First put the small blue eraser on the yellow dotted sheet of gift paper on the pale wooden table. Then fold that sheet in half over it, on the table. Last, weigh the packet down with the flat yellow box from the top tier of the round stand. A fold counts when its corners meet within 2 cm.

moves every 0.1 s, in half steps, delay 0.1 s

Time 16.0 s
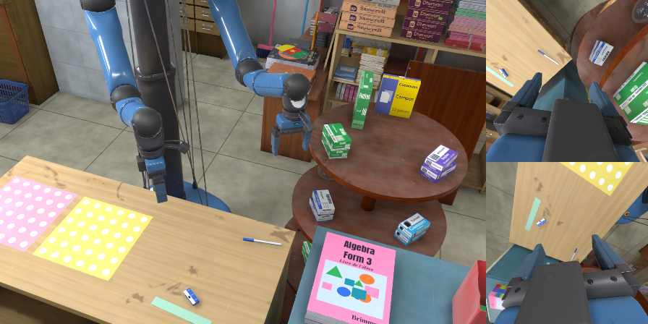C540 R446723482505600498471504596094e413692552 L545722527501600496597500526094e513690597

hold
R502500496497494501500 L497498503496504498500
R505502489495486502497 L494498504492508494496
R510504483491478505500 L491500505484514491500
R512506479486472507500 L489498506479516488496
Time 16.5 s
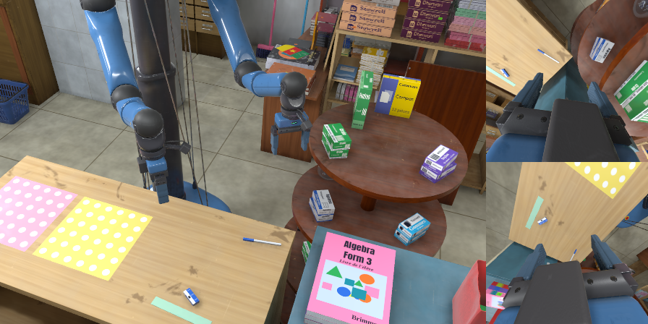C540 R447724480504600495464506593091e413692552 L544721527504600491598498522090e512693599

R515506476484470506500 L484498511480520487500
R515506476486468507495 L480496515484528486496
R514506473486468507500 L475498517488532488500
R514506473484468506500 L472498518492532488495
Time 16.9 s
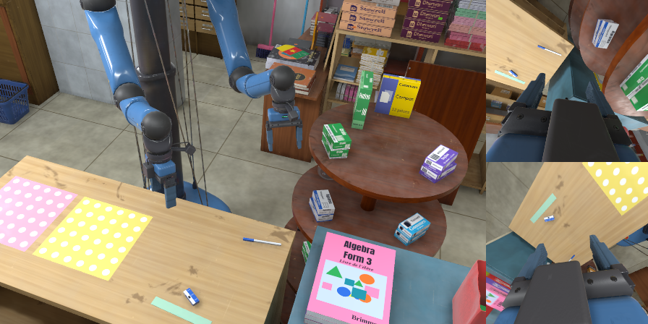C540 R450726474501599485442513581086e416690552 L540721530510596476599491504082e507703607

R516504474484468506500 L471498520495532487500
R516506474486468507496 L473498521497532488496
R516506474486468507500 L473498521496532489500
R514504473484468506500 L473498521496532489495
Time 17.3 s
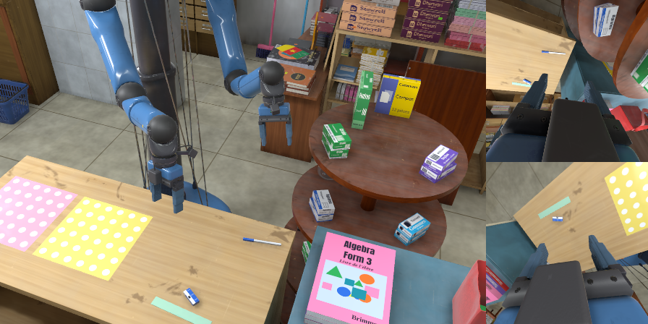C540 R453727469500597476425516564082e417690552 L535721534512594469597482483073e502709613

R516506474484468506500 L471498522497532488500
R516506474486468507496 L471498522498534486496
R516504474486468507500 L471498522498534486500
R516506474486468507497 L471498522499532488495
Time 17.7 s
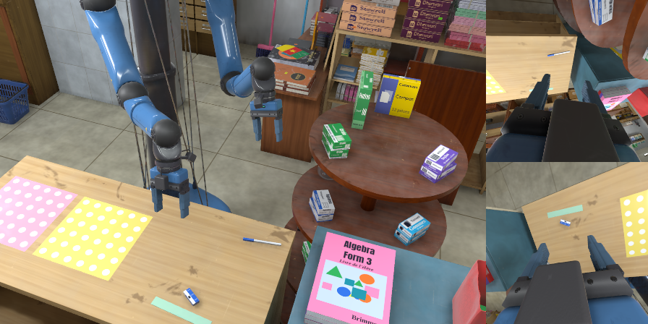C540 R457728462503593464409518539078e418689553 L528720539513592462585470457064e498714620

R518506475486468507500 L471498522499532488500
R518504475485468504500 L473498521499532487496
R518504475485468504500 L472498523499532487500
R517506477486468507496 L471498522498532486495
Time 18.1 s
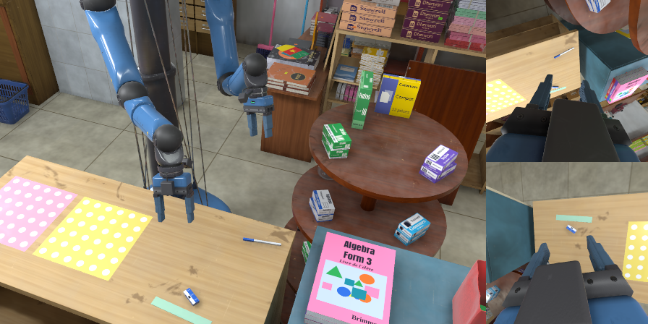C540 R461730456509589456402516513075e418689552 L522720544512590458568462438055e495718625

R518504475486468507500 L471498522498532486500
R518506475484466506500 L471498522499532487496
R517504477484468506500 L469498521499532487500
R517504477486468507496 L469498521499532487496
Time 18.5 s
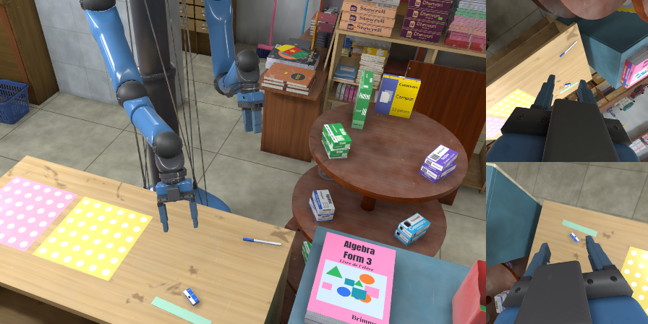C540 R465732451516585449402510486071e418688551 L515719549511588454546455424046e492721632

R518504475487468505500 L471498522499532487500
R517506477487470505500 L472498523498530486500
R514504482487474505500 L477498518499526488500
R510500487491482505500 L484498512500518491500
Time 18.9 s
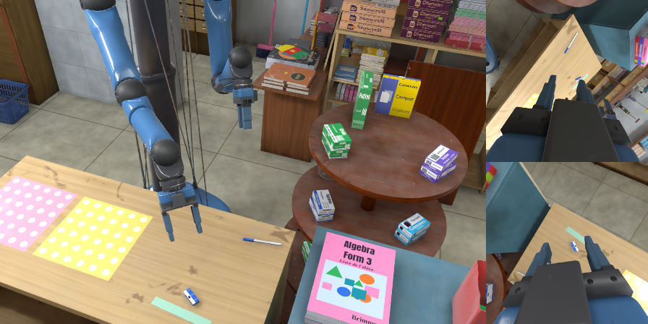C540 R468733445524580446407503462067e418685549 L509719554509586450522450416042e489723638

R505502493495490502500 L490498509500510496500
L497500503499504497497
L500500500
hold
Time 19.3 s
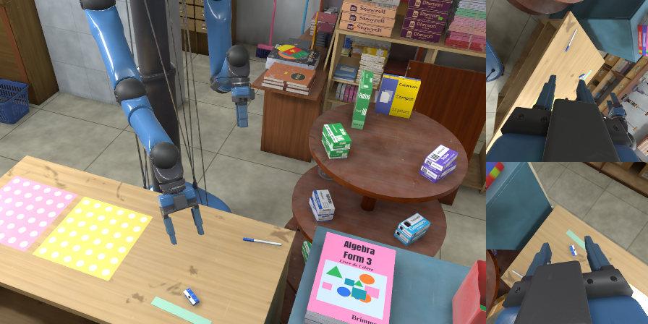C540 R469733444527579445410500456067e418684548 L507719555509586449514449415042e488724640

hold
hold
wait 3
R500504500 L500504500
R500512500e501512498 L500514500e501514498
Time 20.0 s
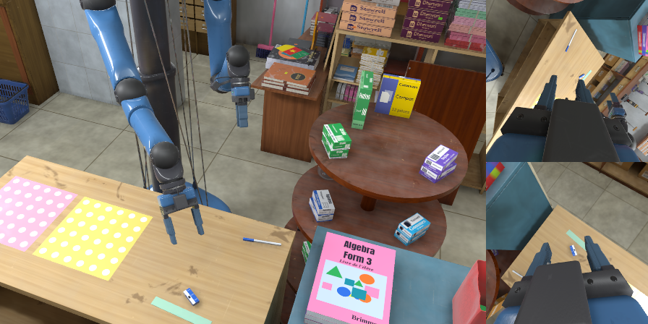C540 R469733444527579444410500456067e418684548 L507719555509586449514449415039e487724640

R500522500e501526498 L499524502e502526496
R500532500e500534500 L499530502e502534496
R500538500e500536500 L500538500e500538500
R500546500e500538500 L500546500e500540504
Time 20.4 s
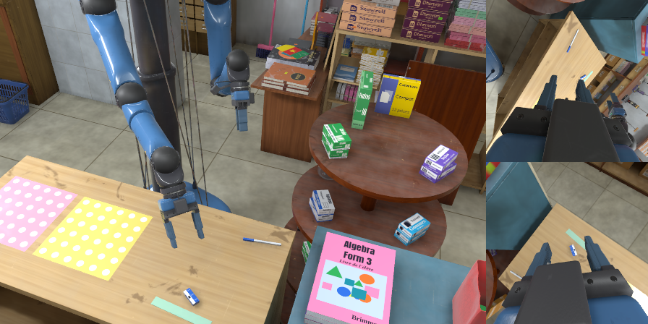C540 R469737444527579445410500456067e418688548 L507723555509586449514449415039e487729640

R500548500e501538498 L500548500e500542504
R500542500e501540498 L500544500e499542502
R499542502e500540500 L499544502e500542500
R499542502e500540500 L499542502e500540500
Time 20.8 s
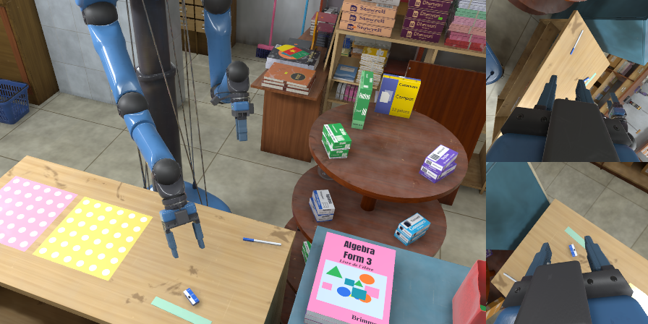C540 R469748444527579445410500456067e418697548 L507733555509586449514449415039e487738641

R500538500e500540500 L500538500e501538498
R500536500e500538500 L500538500e502540496
R500540500e500540500 L500540500e501540498
R500540500e500540500 L500538500e501540498
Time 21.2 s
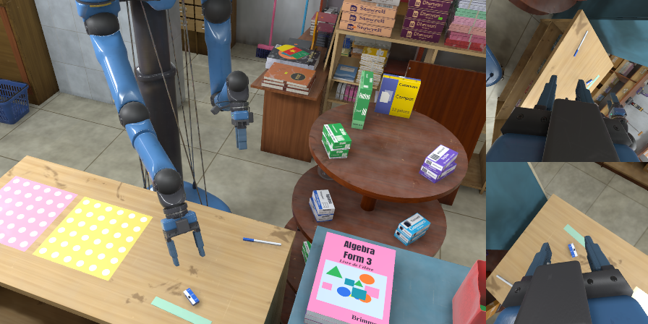C540 R469758444527579444410500456067e418706548 L507744555509586449514449415039e487747642

R500538500e500540500 L500540500e501540498
R500536500e500540500 L499538502e501540498
R499540502e500540500 L499540502e501540498
R501538503e500540500 L500538500e501540498
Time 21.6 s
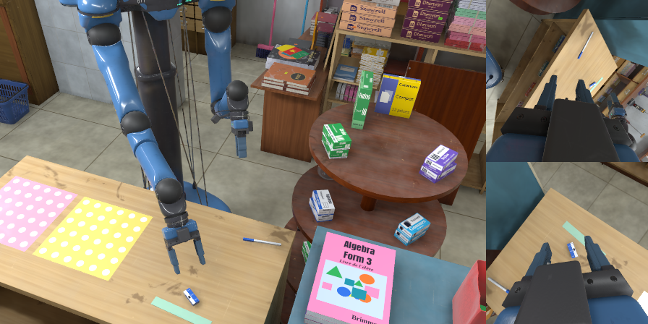C540 R469767444527579444410500456067e418716548 L507753555509586449514449415039e487757642

R500540500e500540500 L500540500e501540498
R500540500e500540500 L500540500e501540498
R500540500e500540500 L500540500e501540498
R500538500e500540500 L499538502e501540498
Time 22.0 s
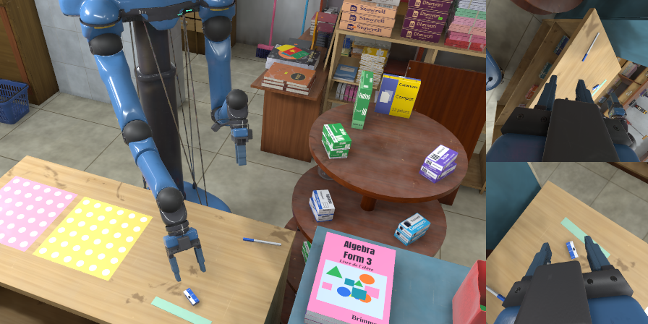C540 R469775444527579444410500456067e418725548 L507761555509586449514449415039e487766642

R499540502e500540500 L499540502e501540498
R499540502e500540500 L500540500e500540500
R500538500e500538500 L500538500e501538498
R500538500e500538500 L500538500e501540498
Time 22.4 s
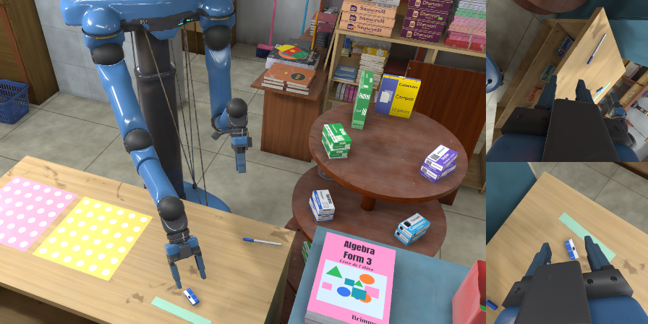C540 R469785444527579445410500456067e418734548 L507771555509586449514449415039e487775642

R500536500e500540500 L500538500e501540498
R500534500e500542500 L499536502e502540496
R499530502e500542500 L499528502e504538491
R499522502e500532500 L500520500e504528491
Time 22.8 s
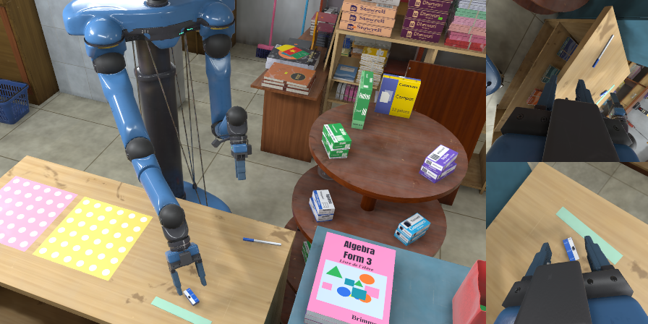C540 R469793444527579444410500456067e418743548 L507779555509586449514449415039e487784641

R500512500e500516500 L500512500e502514496
hold
hold
R497516501500498500492
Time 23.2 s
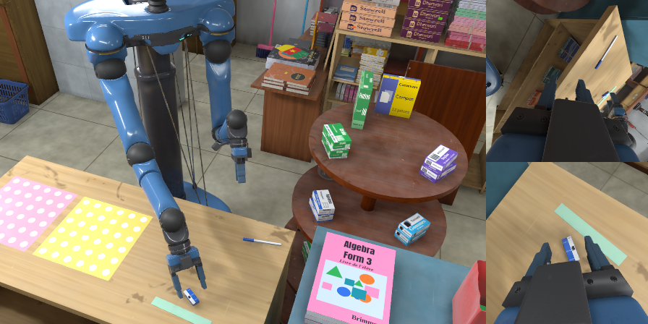C540 R469797444527579444410500456067e418747548 L507782555509586449514449415039e488788640

R496534500
R496538498
R497530497
R498516499
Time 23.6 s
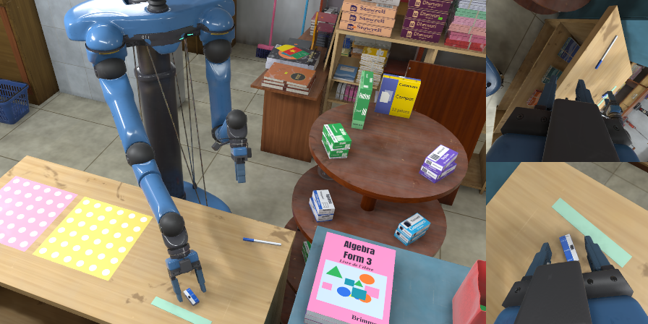C540 R469802444527579445410500455067e418746548 L507782555509586449514449415039e487788640

R499504502500500500493
hold
R499502502500500500492
hold
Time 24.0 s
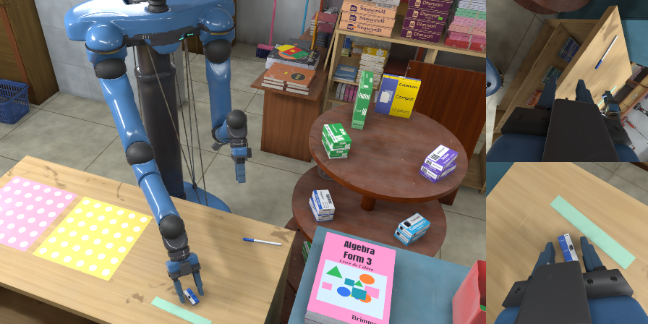C540 R469804444527579445410500455052e418746547 L507782555509586449514449415039e487788640

R497502501502500501492
hold
R500502500500500500492
hold
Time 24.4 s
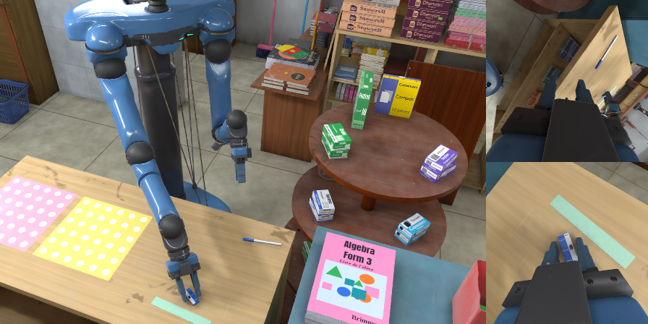C540 R469804444527579445410500455036e418746547 L507782555509586449514449415039e487788640

R500502500500500500492
hold
R500502500500500500492
hold
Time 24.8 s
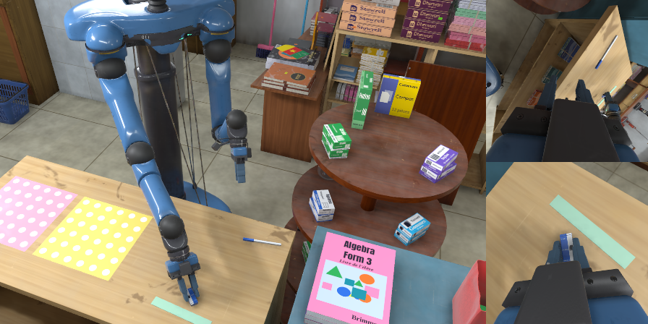C540 R469804444527579445410500455024e418746547 L507782555509586449514449415039e487788640

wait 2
R500498500 L500496500
R500490500e500488500 L500488500e501488498
R500478500e501472498 L500478500e500476500
R500464500e501462498 L500466500e500464500
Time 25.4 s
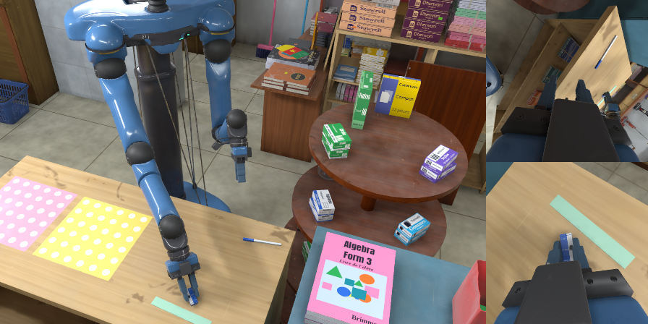C540 R469804444527579445410500455023e418745547 L507782555509586449514449415039e488787640

R499454502e500460500 L499458502e501460498
R499446502e499462502 L499448502e503456493
R500450500e499462502 L500450500e503456493
R500458500e500460500 L500458500e502460496
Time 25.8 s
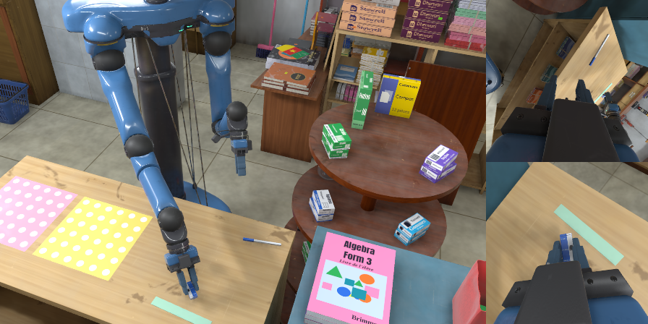C540 R469795444527579445410500455023e418737547 L507773555509586449514449415039e488778639

R500460500e500460500 L500462500e500460500
R500458500e500460500 L500460500e500460500
R500458500e500460500 L499458502e501460498
R500460500e500460500 L499460502e500460500
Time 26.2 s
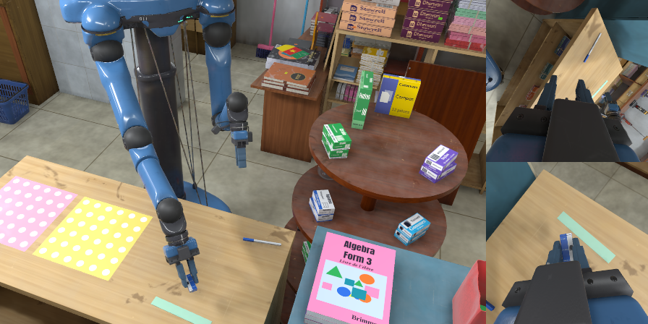C540 R469784443527579445410500455023e418728547 L507762555509586449514449415039e488769639

R499462502e500460500 L500462500e500460500
R499460502e500460500 L500462500e500460500
R500460500e500458500 L500460500e500460500
R500458500e500458500 L500458500e501460498
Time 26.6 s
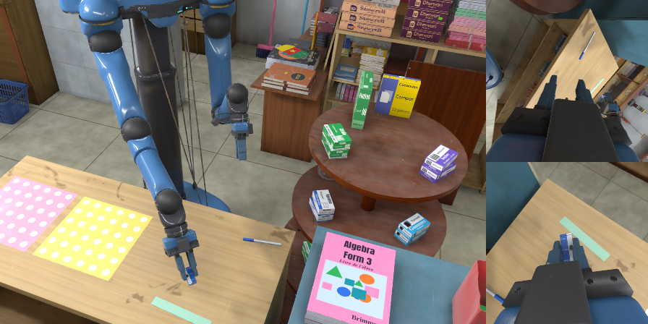C540 R469776444527579445410500455023e418719547 L507753555509586449514449415039e488760639

R500458500e500460500 L500458500e501460498
R499462502e500460500 L499460502e500460500
R499460502e500460500 L499460502e500460500
R500462500e500458500 L500462500e499460502
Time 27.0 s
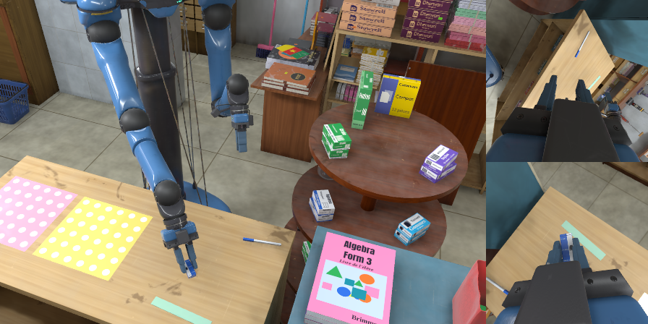C540 R469767444527579445410500455023e418710547 L507744555509586449514449415039e488751639

R500468500e501456498 L500470500e499462506
R500478500e501464498 L500480500e499470508
Re501482498 Le500486504
hold
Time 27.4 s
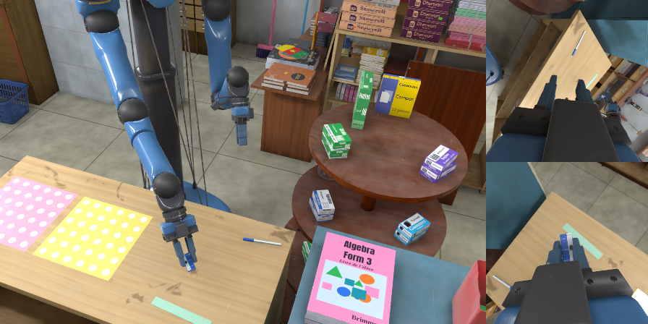C540 R469760443527579445410500455023e418701547 L507738555509586449514449415039e488743640

R500498500
hold
hold
R475508513500506500500 L499500502502508496500
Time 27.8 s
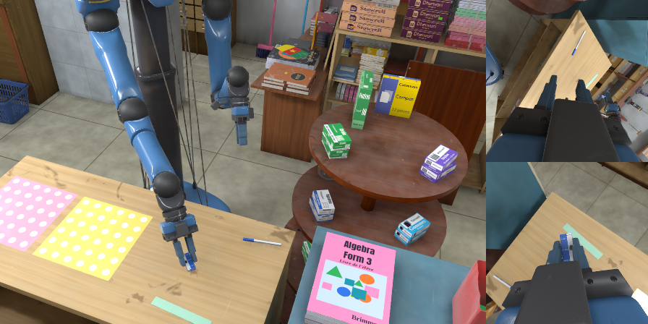C540 R469760443527579445410500455023e418701547 L507738555509586449514449415039e487743640

R446518524500512500500 L499504502501518492500
R425524532500516500500 L499508502501524487500
R411528537500518500500 L497510501501528483500
R405532541500520500500 L497510501502532481500
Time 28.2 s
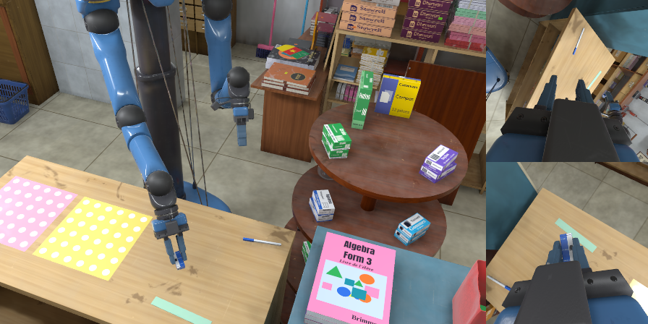C540 R458763448523579443407500463023e412714555 L507739555508586449501449414039e487743641

R403532542500520500500 L500510500502532481500
R405532541500520500500 L500510500501532483500
R405534541500520500500 L500512500501532483500
R403534542499522502500 L500512500502530481500
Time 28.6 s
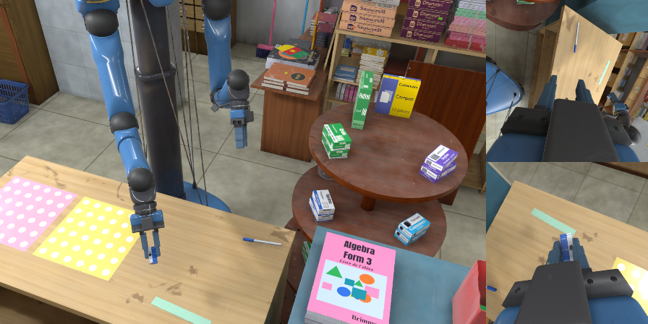C540 R437770458515579440403501477023e402729568 L507741555507585448472452417039e487744644

R403534542499522502500 L499510502502530481500
R405532541500520500500 L499510502501532483500
R405532541500520500500 L500510500501532483500
R405532541500520500500 L500510500502530481500
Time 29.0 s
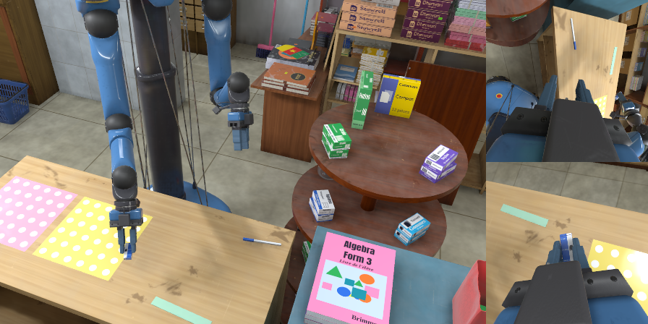C540 R416778467505579439400500493023e393737581 L507744555506585447447458427039e486744646

R404532543500522500500 L500512500502532481500
R404532543499522502500 L500512500501532483500
R404534543501520503500 L499510502501530483500
R405534541502520501500 L497510501502530481500
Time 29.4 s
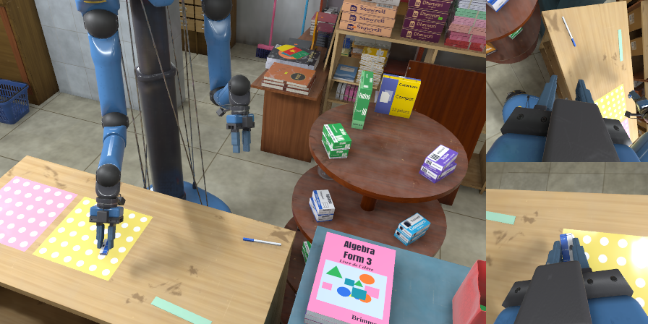C540 R394785477495579438400500509023e387742593 L507747555505585447425468442039e486745648

R408536540500520500500 L498512499502532481500
R420550537500522500500 L500512500503530484500
R438562527499522502500 L500510500502528486500
R464560517499518502500 L500508500501522487500
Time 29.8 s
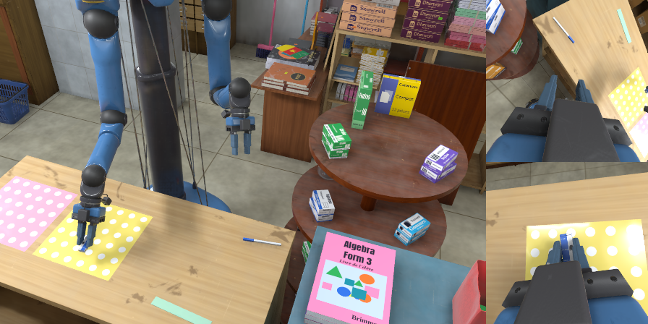C540 R375794486485579441403500524023e384744601 L506749555504585447410480462039e486745650

R489548506500512500500 L500506500500516491500
R497526501500506500500 L500502500500508496500
R504506502500502500500
R526506509
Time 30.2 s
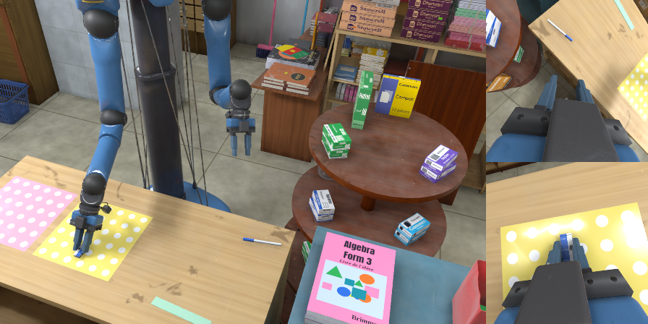C540 R370804488479578442406500534023e383744601 L506751555503585447404487474039e485745650

R554506515
R576506520
R590506524
R594506524
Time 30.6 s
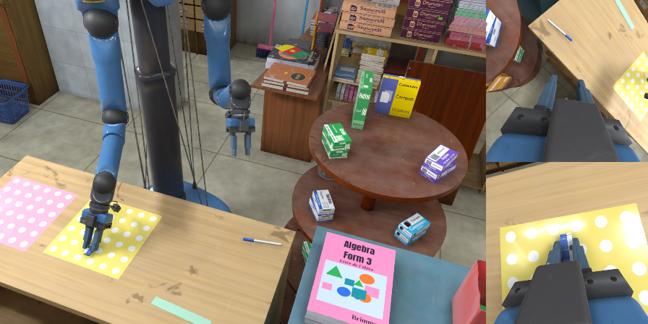C540 R377804490478578442406500534023e385745603 L506751555503585447404487474039e485745650

R594506524
R593506526
R593506526
R594506524
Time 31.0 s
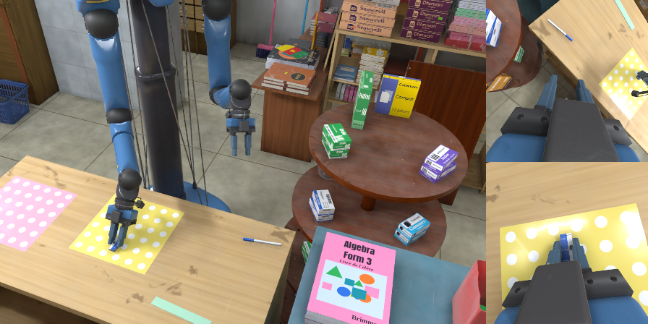C540 R400804496478578442406500534023e388745605 L506751555503585447404487473039e485745650

R596506525
R596506525
R594506524
R592506525
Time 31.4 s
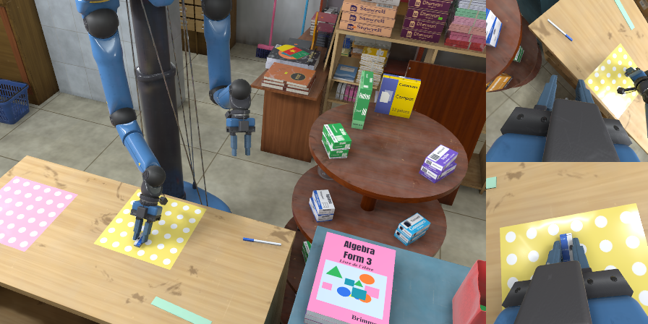C540 R421804501478578441406500534023e393744602 L506751555503585447404487473039e485745650

R588506523
R572504521
R552502516503500499513
R529502508
